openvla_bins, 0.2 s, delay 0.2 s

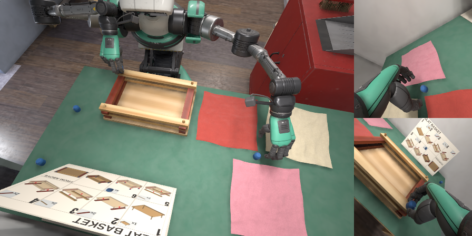R -247 -220 807, -1 47 89, -2 88 -47, 15, tips 16 33 124, 25 62 125, 5 63 125, -10 43 56, -22 42 51. L 309 96 652, -1 48 88, -16 -87 47, 60, tips 15 -9 124, 21 -84 126, 4 -84 125, -13 -85 122, -28 -87 109. Base. Camera 1511, 1 -48 -88

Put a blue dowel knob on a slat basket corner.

128 130 131 128 128 128 1 130 134 122 127 125 125 127 125 125 128 128 128 128 128 128 128 128 128 128 128 128 159 128 128 128 128 128 128 128 128 128 128 128 128 128 128 128 128 128 128
